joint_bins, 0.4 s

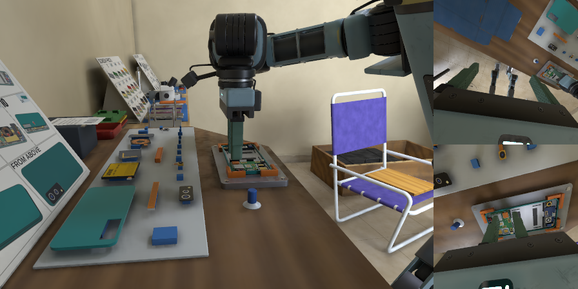R joints 104 55 -71 122 83 -98 79, 443 -249 42, 0 0 -100, -25 -97 0, 28. L joints 140 19 -74 86 -75 112 -108, 500 73 284, 0 0 -100, 0 -100 0, 110. Torso joints 320. Base. Camera 669 261 226, -33 -90 -30, -94 35 -1

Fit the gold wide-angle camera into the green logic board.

139 122 126 91 130 126 100 51 128 128 128 128 128 128 128 255 128 128 128 128
